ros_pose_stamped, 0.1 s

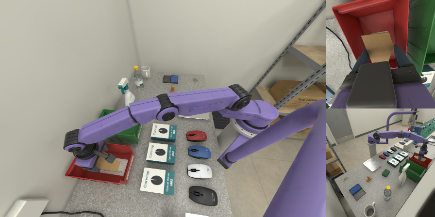R 312 632 128, 11 10 -99, 71 -71 1, 74. Camera 39 493 640, 49 -39 -78, -62 -78 0
pose: {position: {x: 0.3122, y: 0.6325, z: 0.1285}, orientation: {x: -0.921, y: -0.382, z: -0.068, w: 0.025}}
gripper: {position: 0.0736}

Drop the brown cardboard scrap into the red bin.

pose: {position: {x: 0.3104, y: 0.6351, z: 0.0795}, orientation: {x: -0.921, y: -0.382, z: -0.070, w: 0.027}}
gripper: {position: 0.0722}
